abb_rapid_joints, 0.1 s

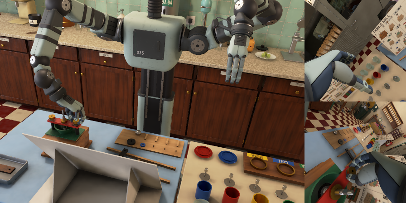R joints 126 18 -5 96 -36 -37 -92, 465 -196 161, -1 1 -100, -8 100 1, 17, tips 13 24 104, 21 53 105, 5 54 105, -8 35 49. L joints 170 61 47 110 79 -17 -47, 438 342 445, 0 0 -100, -100 0 0, 81, tips 13 10 103, 18 -89 104, 3 -89 105, -11 -90 102. Torso joints 814. Base. Camera 1241 282 776, -84 -19 -51, -25 97 6
T_ROB_R: MoveAbsJ [125.7,18.4,-5.2,96.0,-36.1,-37.4,-91.6], vmax, fine, tool0;
T_ROB_R: g_MoveTo 17.2;
T_ROB_R: Set_thumb [12.7,23.7,104.1];
T_ROB_R: Set_index [20.7,52.7,104.8];
T_ROB_R: Set_middle [4.6,54.4,104.7];
T_ROB_R: Set_ring [-8.5,34.6,48.6];
T_ROB_L: MoveAbsJ [170.0,61.1,47.0,110.3,79.4,-16.6,-46.7], vmax, fine, tool0;
T_ROB_L: g_MoveTo 80.6;
T_ROB_L: Set_thumb [12.6,10.3,103.3];
T_ROB_L: Set_index [17.7,-89.0,104.3];
T_ROB_L: Set_middle [3.4,-89.5,105.3];
T_ROB_L: Set_ring [-10.6,-90.1,102.1];
Set_torso [814.0];
Set_base [0.0,0.0,0.0];

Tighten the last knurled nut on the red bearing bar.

T_ROB_R: MoveAbsJ [131.7,20.6,-5.6,109.1,-28.7,-15.7,-77.3], vmax, fine, tool0;
T_ROB_R: g_MoveTo 2.2;
T_ROB_R: Set_thumb [14.6,42.7,97.6];
T_ROB_R: Set_index [19.0,45.1,102.2];
T_ROB_R: Set_middle [4.5,45.6,101.2];
T_ROB_R: Set_ring [-8.5,35.0,47.8];
T_ROB_L: MoveAbsJ [169.9,61.1,46.9,110.3,79.4,-16.6,-46.8], vmax, fine, tool0;
Set_base [0.0,0.1,0.0];
